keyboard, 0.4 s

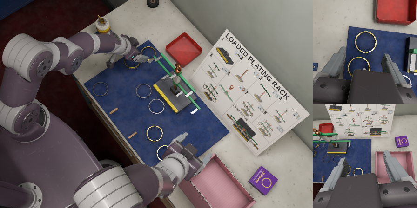R 119 996 220, 46 72 51, 74 0 -67, 80. L -64 1298 695, 43 85 31, 57 2 -82, 80. Base. Camera 1387, 1 94 34, 100 -1 0

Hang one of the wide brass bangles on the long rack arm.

L> d17 f28 w14 i3 q3 l5
